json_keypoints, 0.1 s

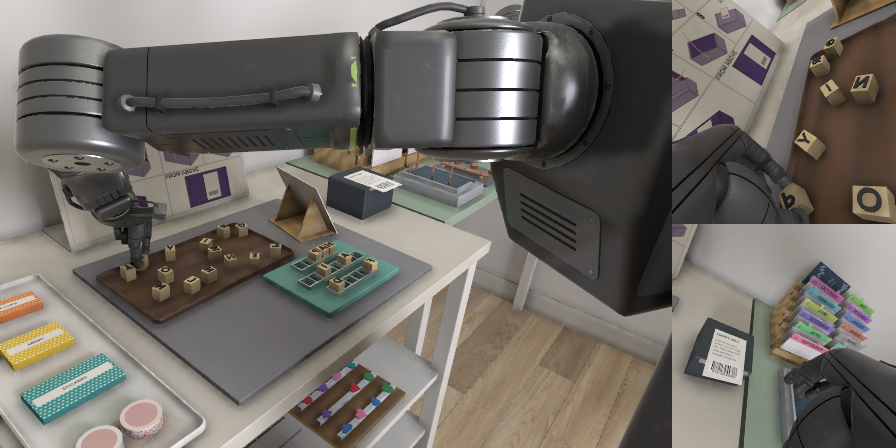R 552 -134 1050, 0 0 -100, 100 0 0, 81, tips 13 -10 103, 18 89 104, 3 90 105, -11 90 102, -24 88 86. L 536 455 836, 0 0 -100, -94 34 0, 8, tips 13 -25 105, 13 -55 106, 5 -37 62, -8 -33 56, -18 -33 50. Base. Camera -247 459 1275, 82 -37 -43, -37 -92 9
{"right": {"points": [552.7, -133.6, 1170.4, 502.2, -133.8, 1050.5, 602.8, -133.9, 1050.3], "thumb": [12.5, -10.3, 103.3], "index": [17.8, 89.0, 104.3], "middle": [3.3, 89.6, 105.3], "ring": [-10.6, 89.9, 102.2], "little": [-23.7, 87.8, 85.8]}, "left": {"points": [536.0, 454.9, 955.8, 522.8, 459.4, 835.8, 549.6, 449.8, 835.9], "thumb": [12.7, -24.5, 104.9], "index": [12.9, -54.7, 105.9], "middle": [5.2, -36.6, 62.2], "ring": [-8.4, -33.4, 55.8], "little": [-17.7, -32.6, 50.2]}, "base": [0.0, 0.0, 0.000]}

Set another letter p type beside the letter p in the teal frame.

{"right": {"points": [552.6, -133.7, 1170.4, 502.2, -133.7, 1050.5, 602.8, -133.8, 1050.3]}, "left": {"points": [535.2, 455.0, 959.6, 526.0, 458.1, 839.5, 544.8, 451.3, 839.6], "thumb": [13.7, -34.5, 101.9], "index": [14.9, -44.7, 102.9], "middle": [5.2, -36.6, 59.2], "ring": [-8.4, -33.4, 52.8], "little": [-17.7, -32.6, 48.2]}, "base": [0.0, -0.2, 0.000]}
